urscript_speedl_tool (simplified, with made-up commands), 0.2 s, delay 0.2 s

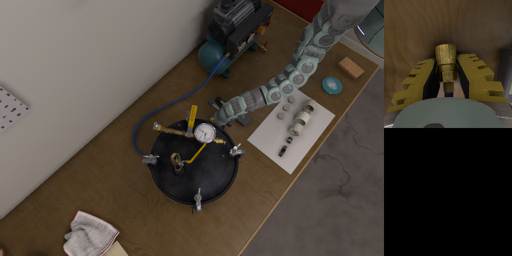R 124 1091 483, -22 96 16, 57 -1 82, 21. Camera 1112, 0 92 38, 100 0 0

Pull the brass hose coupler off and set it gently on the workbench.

speedl(in_tool([0.000, -0.002, -0.015, 0.00, 0.00, 0.00]), a=5)
rq_move(239)
